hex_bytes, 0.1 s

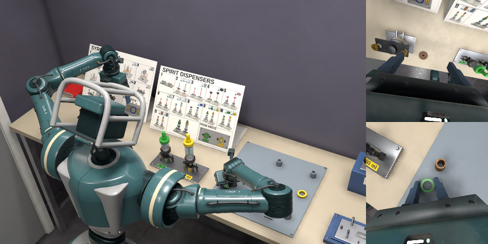R 82 1271 1192, -9 87 48, 98 1 18, 35. L -361 1054 1522, 0 100 0, 85 0 -53, 110. Base. Camera 2175, -5 62 78, 100 7 0

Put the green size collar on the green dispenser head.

8197FE7D87E88017F3B74800800800800800800000800800800
